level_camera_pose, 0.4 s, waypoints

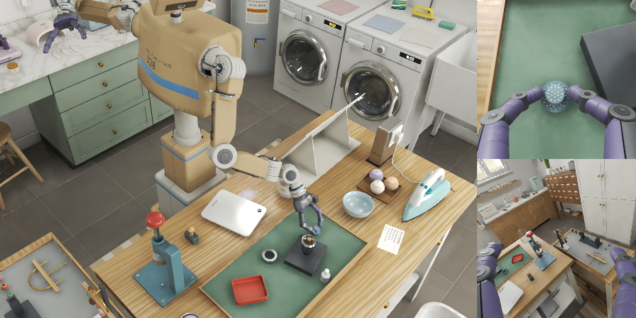R -589 773 1441, 17 27 -95, -94 33 -7, 126, tips 0 -74 146, 0 74 147. L 314 1357 1117, 46 77 -44, -69 0 -72, 28, tips 0 22 146, 0 -23 146. Base. Camera 1392, 1 67 74, 100 -2 0
R353693610517527405406533493126t500500500i500500500 L579839529546577456431500428028t500500500i500500500 B500500500

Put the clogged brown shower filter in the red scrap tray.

R353693610517527405406534493126 L576817526541577451424500435048t500511500i500490500
